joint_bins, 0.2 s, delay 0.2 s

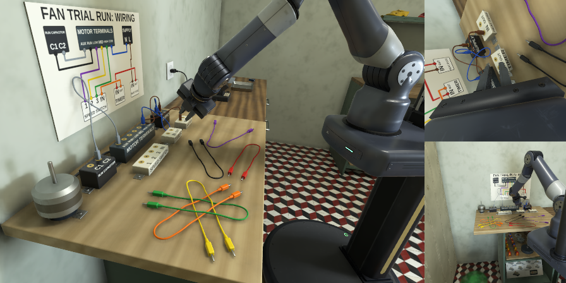R joints -2 56 77 -62 44 -5, 641 -112 109, 32 -60 -73, -69 38 -62, 19. Torso joints 542. Base. Camera 649 649 388, -12 -89 -44, -99 10 6

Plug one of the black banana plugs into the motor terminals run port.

119 133 127 131 140 86 44 128 128 128 128
